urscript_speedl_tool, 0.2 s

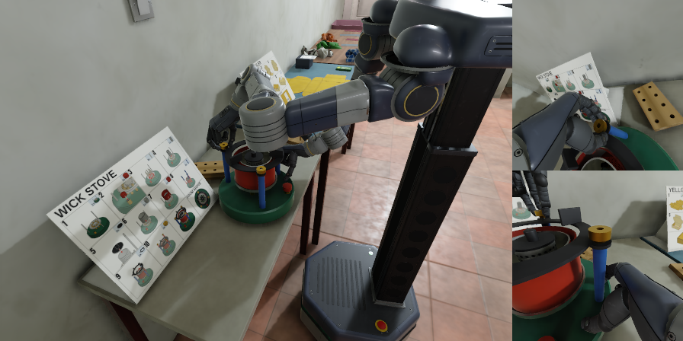R 53 629 844, -51 80 -32, -60 -7 80, 76, tips 16 1 124, 23 92 126, 6 92 125, -10 41 66, -21 39 59. L -128 488 816, 0 100 0, 96 0 27, 24, tips 15 -27 124, 23 -65 125, 6 -67 125, -10 -41 66, -22 -39 60. Base. Camera 700, -3 59 80, 100 4 0

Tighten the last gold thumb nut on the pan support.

speedl(in_tool([0.000, 0.000, 0.000, 0.00, 0.00, 0.00]), a=5) # right
rq_move(54) # right
set_thumb([0.000, 0.000, 0.000]) # right
set_index([0.000, 0.000, 0.000]) # right
set_middle([0.000, 0.000, 0.000]) # right
set_ring([0.000, 0.000, 0.000]) # right
set_little([0.000, 0.000, 0.000]) # right
speedl(in_tool([-0.002, 0.000, 0.000, 0.00, 0.01, 0.19]), a=5) # left
rq_move(195) # left
set_thumb([0.000, 0.016, 0.002]) # left
set_index([0.000, -0.012, 0.001]) # left
set_middle([0.000, 0.006, 0.000]) # left
set_ring([0.000, 0.000, 0.000]) # left
set_little([0.000, 0.000, 0.000]) # left
set_base([0.000, 0.000, 0.00])
